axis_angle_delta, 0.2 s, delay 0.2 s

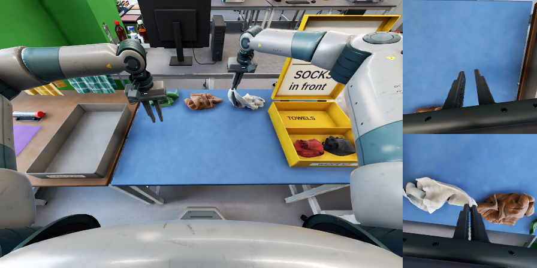R 785 -183 190, 20 4 -98, -3 100 4, 5. L 527 194 212, 0 0 -100, -17 99 0, 22. Base. Head 0 54. Camera 130 1 654, 58 0 -82, 0 -100 0

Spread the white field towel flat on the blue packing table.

right position: -1.2 0.5 1.8; rotation: -0.05 0.73 -0.68 2.4; gripper: 0.4
left position: 0.0 0.0 0.0
base: 0.0 0.0 0.0
